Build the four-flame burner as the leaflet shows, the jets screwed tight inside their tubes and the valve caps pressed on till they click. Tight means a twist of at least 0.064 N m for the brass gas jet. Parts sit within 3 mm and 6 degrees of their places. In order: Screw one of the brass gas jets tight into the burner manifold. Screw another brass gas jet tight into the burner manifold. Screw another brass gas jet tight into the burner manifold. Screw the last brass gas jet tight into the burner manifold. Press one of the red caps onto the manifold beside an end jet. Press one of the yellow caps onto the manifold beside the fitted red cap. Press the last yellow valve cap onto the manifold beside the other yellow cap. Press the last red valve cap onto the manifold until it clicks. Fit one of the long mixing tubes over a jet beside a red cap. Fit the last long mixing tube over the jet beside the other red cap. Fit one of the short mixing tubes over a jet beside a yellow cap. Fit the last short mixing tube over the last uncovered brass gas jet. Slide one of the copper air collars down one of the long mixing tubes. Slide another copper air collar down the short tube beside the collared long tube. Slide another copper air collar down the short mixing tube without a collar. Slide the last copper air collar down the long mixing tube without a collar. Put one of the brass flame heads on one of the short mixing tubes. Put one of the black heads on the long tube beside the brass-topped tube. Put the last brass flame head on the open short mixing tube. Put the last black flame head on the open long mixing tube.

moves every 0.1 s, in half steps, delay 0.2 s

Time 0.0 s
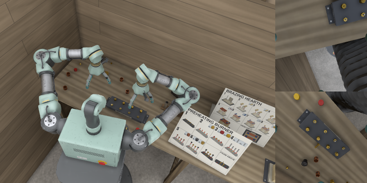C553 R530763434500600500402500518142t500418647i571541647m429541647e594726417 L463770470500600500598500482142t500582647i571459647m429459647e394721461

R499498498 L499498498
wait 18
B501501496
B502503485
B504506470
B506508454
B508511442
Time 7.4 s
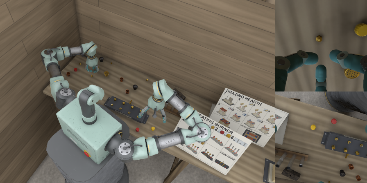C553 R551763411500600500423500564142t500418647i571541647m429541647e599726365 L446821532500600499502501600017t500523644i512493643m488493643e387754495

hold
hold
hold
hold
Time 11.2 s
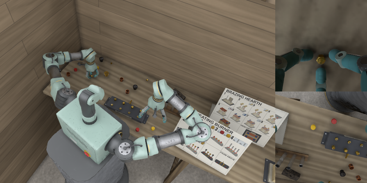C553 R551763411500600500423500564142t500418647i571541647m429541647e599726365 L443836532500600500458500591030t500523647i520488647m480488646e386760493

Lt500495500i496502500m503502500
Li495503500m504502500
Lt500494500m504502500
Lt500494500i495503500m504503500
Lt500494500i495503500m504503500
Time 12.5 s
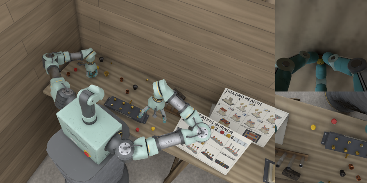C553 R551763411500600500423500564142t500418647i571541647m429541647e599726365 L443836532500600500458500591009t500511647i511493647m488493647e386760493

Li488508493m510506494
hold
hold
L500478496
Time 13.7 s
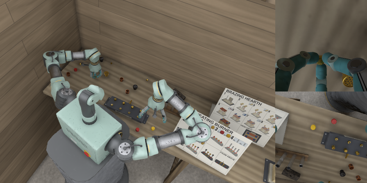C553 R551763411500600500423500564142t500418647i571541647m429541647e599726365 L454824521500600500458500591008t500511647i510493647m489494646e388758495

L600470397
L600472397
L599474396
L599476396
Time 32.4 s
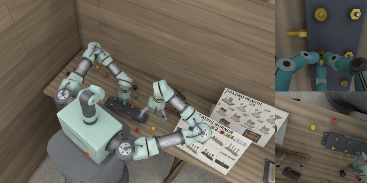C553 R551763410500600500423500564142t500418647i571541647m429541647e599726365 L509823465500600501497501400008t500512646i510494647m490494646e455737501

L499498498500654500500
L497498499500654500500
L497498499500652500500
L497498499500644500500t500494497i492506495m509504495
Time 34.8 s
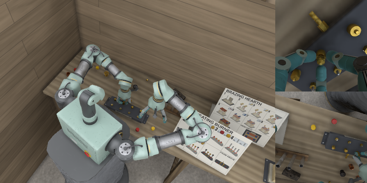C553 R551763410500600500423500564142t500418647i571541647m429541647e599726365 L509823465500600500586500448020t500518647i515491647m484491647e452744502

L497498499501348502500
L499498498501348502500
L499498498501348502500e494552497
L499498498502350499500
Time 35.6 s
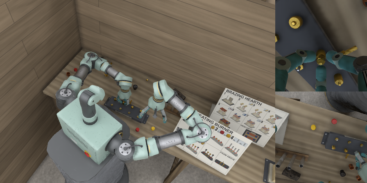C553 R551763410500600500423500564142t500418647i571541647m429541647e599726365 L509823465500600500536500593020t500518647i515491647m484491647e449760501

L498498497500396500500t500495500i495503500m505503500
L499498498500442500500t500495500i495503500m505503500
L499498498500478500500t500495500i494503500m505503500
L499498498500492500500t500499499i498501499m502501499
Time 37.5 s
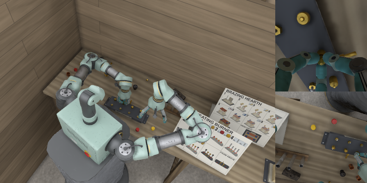C553 R551763410500600500423500564142t500418647i571541647m429541647e599726365 L509823465499600500540500592007t500512646i510494646m490494646e449760501

L497496499499652498500
L499496498500652500500
L499496498500652500500
L499496498500654500500
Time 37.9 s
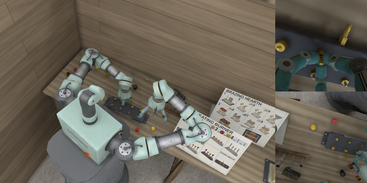C553 R551763410500600500423500564142t500418647i571541647m429541647e599726365 L509823465500600500596500527007t500512646i510494646m490494646e451752502

L497496499500654500500
L497496499499654498500
L497496499499652498500
L499496498500652500500
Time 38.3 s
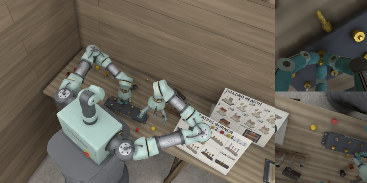C553 R551763410500600500423500564142t500418647i571541647m429541647e599726365 L509823465500600500582500443007t500512646i510494646m490494646e453744502

L499496498500652500500
L499496498500654500500
L497498499500654500500
L497496499500654500500
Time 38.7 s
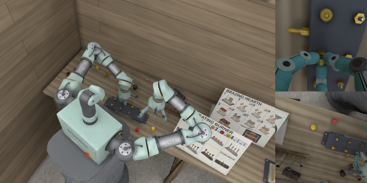C553 R551763410500600500423500564142t500418647i571541647m429541647e599726365 L509823465500600500508500400007t500512646i510494646m490494646e455737501

L497496499500654500500
L497498499500652500500
L497498499500652500500
L497498499500644500500t500491495i488508493m512506493
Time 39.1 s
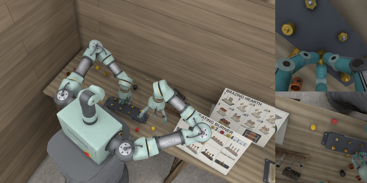C553 R551763410500600500423500564142t500418647i571541647m429541647e599726365 L509823465500600500427500431007t500512646i510494646m490494646e457731499

L497496499500604500500t500497499i496503498m504502498
L497496499500554500500t500501500i501500500m499500500
L497498499500514500500t500502500i502499500m498499500
L497498499500490500500t500503500i502498500m497499500
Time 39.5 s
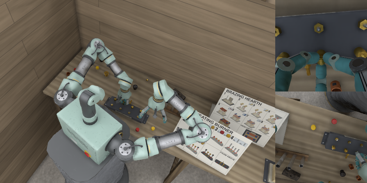C553 R551763410500600500423500564142t500418647i571541647m429541647e599726365 L509823465500600500400500499008t500512646i510494646m490494646e459726497

L497498499500448500500t500503500i503498500m497498500
L497498499500402500500
L499498498500366500500t500502500
L499498498500350500500i502499500m499499500
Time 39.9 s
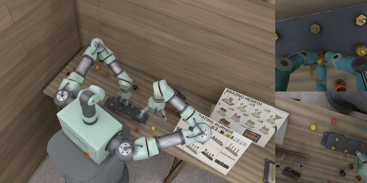C553 R551763410500600500423500564142t500418647i571541647m429541647e599726365 L509823465500600500400500505015t500516647i513492647m486493647e459726497

L499498498500346500500
L497498499500346500500
L497498499502348499500
L496498498502348499500
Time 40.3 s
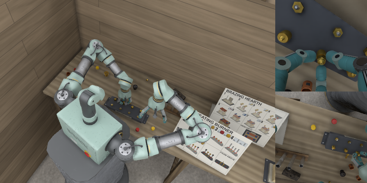C553 R551763410500600500423500564142t500418647i571541647m429541647e599726365 L509823465500600500427500432019t500518647i516491647m485491647e457731499

L498498497502348499500
L499498498500346500500
L499498498500346500500
L497498499500346500500
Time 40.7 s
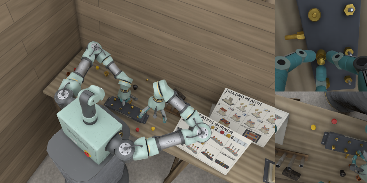C553 R551763410500600500423500564142t500418647i571541647m429541647e599726365 L509823465500600500507500400020t500518647i516491647m485491647e455737501

L497498499502348499500
L497498499502348499500
L497498499500348500500
L499498498500346500500
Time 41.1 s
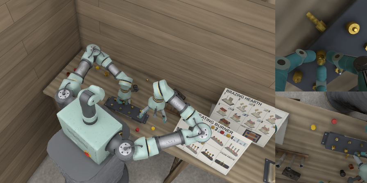C553 R551763410500600500423500564142t500418647i571541647m429541647e599726365 L509823465500600500582500442020t500518647i516491647m485491647e452744502

L499498498500346500500
L499498498500346500500
L497498499500348500500
L497498499500348500500
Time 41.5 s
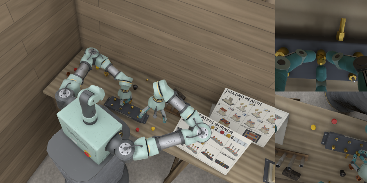C553 R551763410500600500423500564142t500418647i571541647m429541647e599726365 L509823465500600500596500526020t500518647i516491647m485491647e451752502

L497498499500348500500
L498498497500346500500
L498498497500346500500
L499498498501354502500t500496500i496502500m504502500
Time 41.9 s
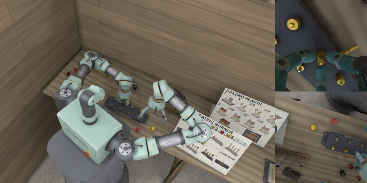C553 R551763410500600500423500564142t500418647i571541647m429541647e599726365 L509823465500600500551500586020t500518647i516491647m485491647e449760501

L499498498501394502500t500495500i495503500
L499498498500442500500t500495500i495503500m505503500
L497498499500478500500t500495500i495503500m505503500
L497498499500492500500t500500499i495503500m505503500
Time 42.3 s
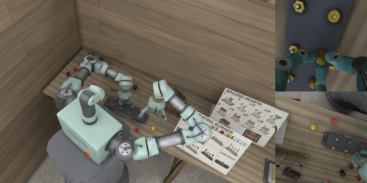C553 R551763410500600500423500564142t500418647i571541647m429541647e599726365 L509823465500600500460500592014t500515647i513492647m487492647e448768500

L497498499500494500500t500497498i495503497m504503497
Lt500492496i489506493m510506493
Lt500487494i484509489m516509489
Lt500487493i484509489m516510489
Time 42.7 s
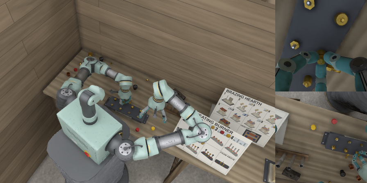C553 R551763410500600500423500564142t500418647i571541647m429541647e599726365 L509823465500600499450500587010t500514647i511494648m489494648e448769500

hold
Lt500488494
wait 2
L499496498502540499500
L499496498502582499500
L499496498500618500500
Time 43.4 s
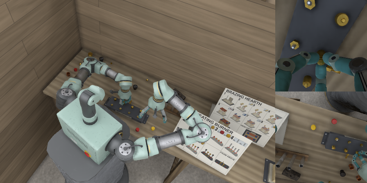C553 R551763410500600500423500564142t500418647i571541647m429541647e599726365 L509823465500600499450500587007t500512646i510494646m490494646e448769500

L497496499500628500500
L497496499500630500500
L497496499500630500500
L499496498500630500500
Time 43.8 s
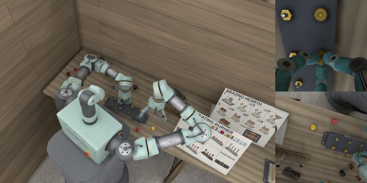C553 R551763410500600500423500564142t500418647i571541647m429541647e599726365 L509823465499600500502500600007t500512646i510494646m490495646e449763501

L499496498500630500500
L499496498500630500500
L499496498500632500500
L499496498500632500500
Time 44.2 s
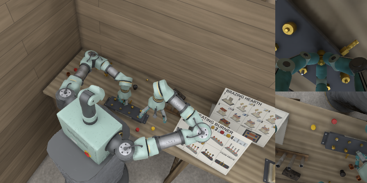C553 R551763410500600500423500564142t500418647i571541647m429541647e599726365 L509823465499600500570500572007t500512646i510494646m489495646e450756502

L499496498500632500500i485511490m517508490
L499496498500630500500
L499496498500630500500
L497496499500630500500
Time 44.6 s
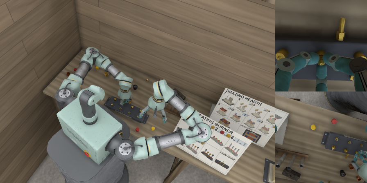C553 R551763410500600500423500564142t500418647i571541647m429541647e599726365 L509823465500600500600500504007t500512646i510494646m489495646e451749502

L497496499499630498500
L497496499500630500500
L499496498500630500500
L499496498500630500500
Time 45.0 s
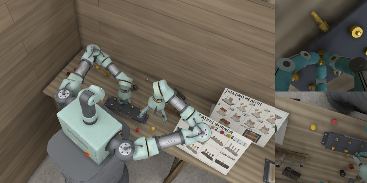C553 R551763410500600500423500564142t500418647i571541647m429541647e599726365 L509823465500600501575500434007t500512646i510494646m490494646e453743501

L499496498500628500500
L497496499500608500500
L497496499500586500500
L497496499500568500500
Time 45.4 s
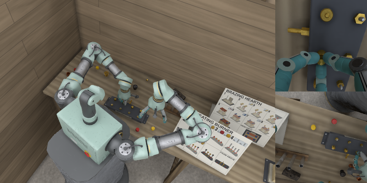C553 R551763410500600500423500564142t500418647i571541647m429541647e599726365 L509823465500600500510500401007t500512646i510494646m490494646e455737501

L499496498500560500500
L499496498500558500500
L497496499500558500500
L497496499500558500500
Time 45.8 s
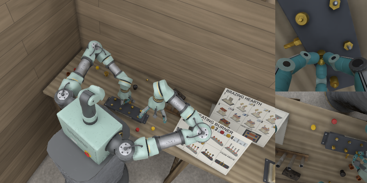C553 R551763410500600500423500564142t500418647i571541647m429541647e599726365 L509823465500600500465500406007t500512646i510494646m490495646e456734500

L497496499500558500500
L497496499500558500500i487512490
L497496499500556500500
L497496499500540500500i488513490m519505489
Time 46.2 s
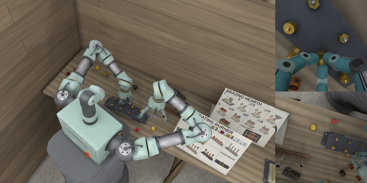C553 R551763410500600500423500564142t500418647i571541647m429541647e599726365 L509823465500600500436500423008t500512646i509493646m488496646e457731499

hold
hold
Li489514491
hold
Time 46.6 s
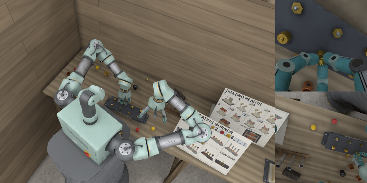C553 R551763410500600500423500564142t500418647i571541647m429541647e599726365 L509823465500600500419500442008t500512646i508493646m488496646e458730499

Lt499488493m520504489
Lt500494497i494507496m510502495
L497494499t500499500i499500500m500501500
Lt500501500i501499500m499499500
Lt500502500i502499500m498499500
Lt500503499i503499499m498498499
Lt500505499i506498499m496497499
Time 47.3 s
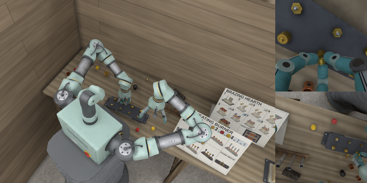C553 R551763410500600500423500564142t500418647i571541647m429541647e599726365 L509823465500600500418500442011t500514647i510491647m486496647e458729499

Lt500504500i505499500m497496500
hold
Li502500501
Lm500499500
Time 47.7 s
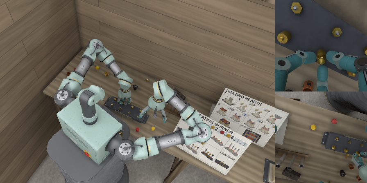C553 R551763410500600500423500564142t500418647i571541647m429541647e599726365 L509823465500600500418500442018t500518646i513490646m484494646e457729499

Li501500500
Lm500499500
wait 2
L497480499
L496462500500498500500t500504500i504499500m497498500
L484452512500486500500
L468456528500472500500
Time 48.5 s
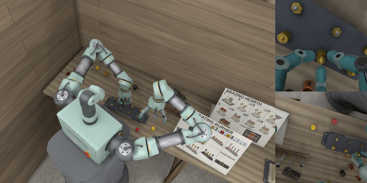C553 R551763410500600500423500564142t500418647i571541647m429541647e599726365 L509822465500600500418500442023t500519647i517490647m483490646e457729499

L444470551500450500500i501499500
L427480573500432500500
L412488587500420500500
L408492591500416500500
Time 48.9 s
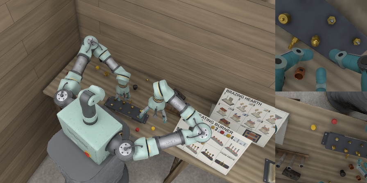C553 R551763410500600500423500564142t500418647i571541647m429541647e599726365 L504815471500600500430500428030t500523647i520489647m480489646e450725500

L406496592500416500500
L407498590501416502500
L408500591501416502500
L409500590501416502500
